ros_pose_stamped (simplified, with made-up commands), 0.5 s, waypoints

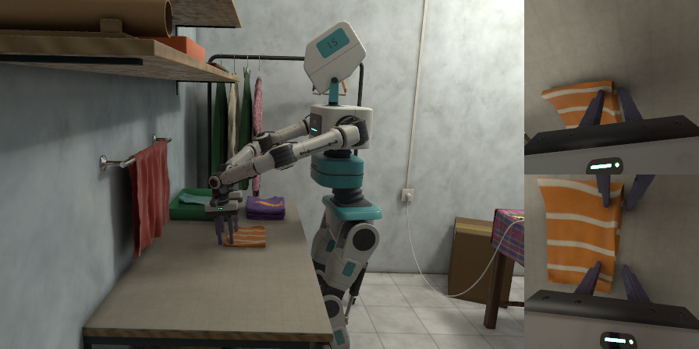R 511 13 737, -8 16 -98, 98 -19 -11, 50. L 532 154 736, -12 -5 -99, 98 -19 -11, 36. Base. Camera 592 1750 1349, -12 -97 -20, -99 12 3
right_pose: {position: {x: 0.5112, y: 0.0134, z: 0.7371}, orientation: {x: -0.772, y: -0.629, z: -0.020, w: 0.085}}
right_gripper: {position: 0.0500}
left_pose: {position: {x: 0.5318, y: 0.1538, z: 0.7360}, orientation: {x: -0.768, y: -0.637, z: 0.062, w: 0.022}}
left_gripper: {position: 0.0365}
base: {forward: 0.0000, left: 0.0000, turn_left: 0.000}

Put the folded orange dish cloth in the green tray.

right_pose: {position: {x: 0.4999, y: 0.0150, z: 0.7342}, orientation: {x: -0.773, y: -0.629, z: -0.014, w: 0.088}}
right_gripper: {position: 0.0234}
left_pose: {position: {x: 0.5215, y: 0.1559, z: 0.7335}, orientation: {x: -0.768, y: -0.637, z: 0.066, w: 0.026}}
left_gripper: {position: 0.0230}
